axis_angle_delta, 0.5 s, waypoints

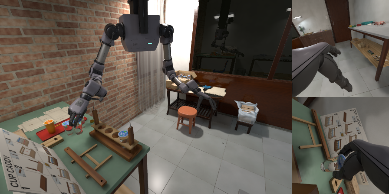R 395 -531 950, -9 -41 -91, 90 -42 11, 49, tips 15 14 124, 23 77 125, 5 78 125, -12 41 58, -27 38 53. L 457 353 874, 44 -22 -87, -75 -62 -23, 96, tips 15 12 123, 26 -105 124, 5 -106 125, -16 -106 122, -40 -102 103. Base. Camera 1137 -369 1380, -86 31 -40, 35 94 -3

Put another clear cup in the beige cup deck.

right position: 0.1 10.3 1.9; rotation: -0.03 0.02 -1.00 11.5; gripper: 3.4; thumb: 0.0 1.2 -0.1; index: -0.1 -0.6 -0.1; middle: 0.0 -0.6 -0.2; ring: 0.0 0.2 -0.2; little: 0.0 0.1 -0.1
left position: 0.0 0.1 0.0
base: 0.0 0.0 0.0
